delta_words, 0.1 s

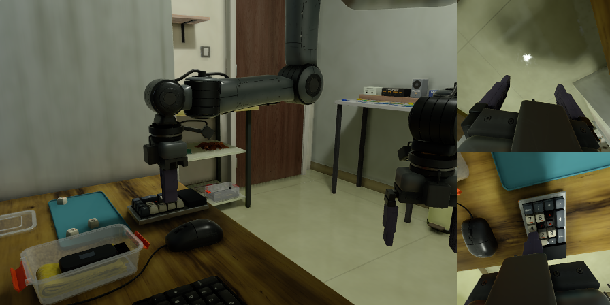R -128 261 676, 0 100 0, -52 0 86, 0. L 329 288 527, 0 100 0, -97 0 23, 94. Base. Camera 308, 0 24 97, 100 1 0

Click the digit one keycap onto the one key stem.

R right 1 down 8 away 1 L right 0 B500500500
